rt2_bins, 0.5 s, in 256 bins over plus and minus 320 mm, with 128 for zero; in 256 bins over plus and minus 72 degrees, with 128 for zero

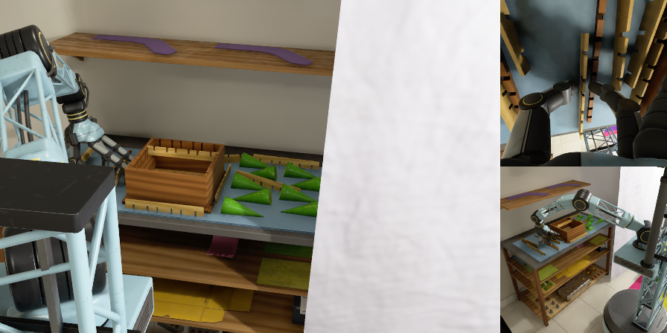R 858 268 43, -1 -21 -98, -5 -98 21, 15, tips 0 -21 176, 30 125 157, 0 18 178, -30 125 157. Base. Camera -562 -349 781, 90 7 -43, 10 -99 4

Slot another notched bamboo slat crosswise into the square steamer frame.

0 128 128 128 128 128 128 248 128 130 128 128 128 128 128 125 128 128 128 128 128 128 128
